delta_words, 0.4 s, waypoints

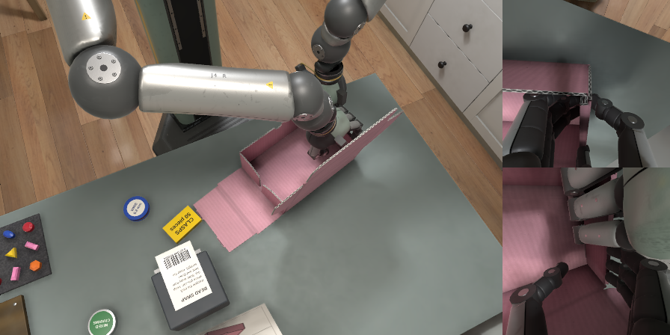R 193 763 422, 38 90 23, 69 -44 57, 53, tips 0 -35 145, 23 37 146, 0 36 146, -23 35 147. L 182 800 498, 11 98 -16, 80 1 60, 6, tips 0 11 144, 23 -15 146, 0 -13 146, -23 -12 146. Base. Camera 835, 0 91 42, 100 0 0

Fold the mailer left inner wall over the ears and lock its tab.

R left 7 down 28 near 3 tipnear 2 tipleft 3 close 17t500500500i500476497m500486501r500491499 L right 1 down 2 near 1 tipaway 1 close 6t500498499i500500500m500502499r500503499 B500500500
